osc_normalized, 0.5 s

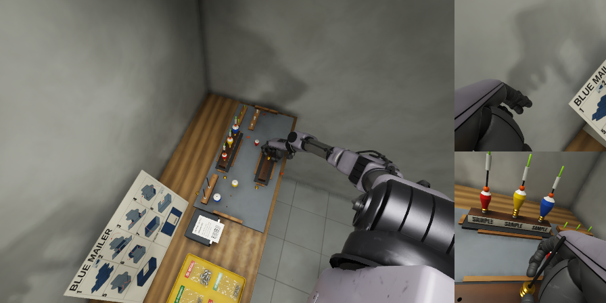R 317 -573 73, 7 28 -96, 98 -21 1, 12, tips 15 27 108, 22 64 110, 5 44 71, -11 41 63, -27 38 57. L 450 340 395, 0 0 -100, -100 0 0, 96, tips 15 12 123, 26 -105 124, 5 -106 125, -16 -106 122, -40 -102 103. Base. Head -54 60. Camera 199 -54 987, 29 -40 -87, -81 -58 0

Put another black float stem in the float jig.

[-0.026, -0.085, 0.234, -0.119, 0.039, -0.025, 0.83, 0.000, 0.020, 0.000, 0.003, -0.017, 0.000, 0.000, -0.001, 0.019, 0.001, 0.005, 0.007, 0.002, 0.000, 0.012, 0.000, 0.000, 0.000, 0.000, 0.000, 0.000, -1.00, 0.000, 0.000, 0.000, 0.000, 0.000, 0.000, 0.000, 0.000, 0.000, 0.000, 0.000, 0.000, 0.000, 0.000, 0.000, 0.000, 0.000, 0.000, 0.000, 0.000]
